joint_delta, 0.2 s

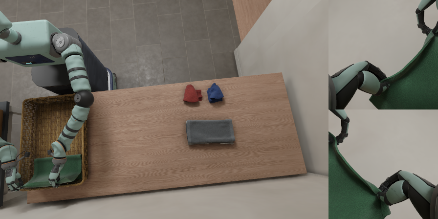R joints 101 36 -108 63 8 -42 136, 786 -94 182, 70 11 -71, 70 11 70, 0, tips 13 36 102, 17 48 105, 4 49 105. L joints 92 39 -92 64 5 -39 122, 786 102 180, 69 -13 -71, -70 12 -70, 0, tips 15 -37 102, 17 -48 104, 4 -49 104. Torso joints 213. Base. Camera 643 700 1186, -20 0 -98, 9 100 -1

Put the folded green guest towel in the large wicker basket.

R489488499479483506512500t502512495i499489496m500495498 L490491503484482505508500t500490496i499510496m500505498 T499 B500500500
